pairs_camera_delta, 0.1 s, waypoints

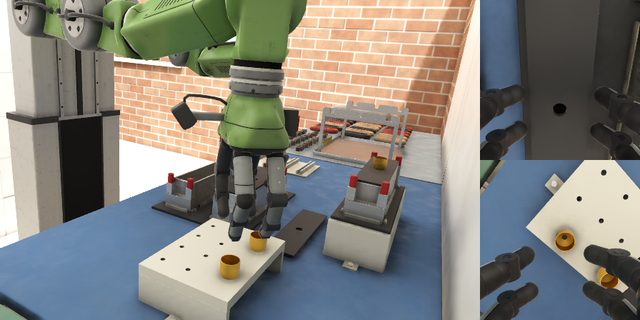R 5 70 440, -8 96 27, -27 -28 92, 41, tips 18 -29 146, 18 29 146, -18 29 147, -18 -29 146. L 34 33 804, -8 96 27, -88 -20 44, 59, tips 19 37 147, 18 -38 146, -18 -38 146, -18 37 146. Base. Camera 325, 8 -96 -27

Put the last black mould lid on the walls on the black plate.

R: position x=+0 y=-1 z=+0 rotation rx=-0.4 ry=-0.2 rz=+0.0 grip=-1 thumb thumb_x=+0 thumb_y=+0 thumb_z=+0 index index_x=+0 index_y=+0 index_z=+0 middle middle_x=+0 middle_y=+0 middle_z=+0 ring ring_x=+0 ring_y=+1 ring_z=+0 | L: position x=+18 y=-19 z=-27 grip=+12 thumb thumb_x=+0 thumb_y=+6 thumb_z=+0 index index_x=+0 index_y=-6 index_z=+0 middle middle_x=+0 middle_y=-6 middle_z=+0 ring ring_x=+0 ring_y=+7 ring_z=+0 | base forward=+0 left=+0 turn_left=+0.0
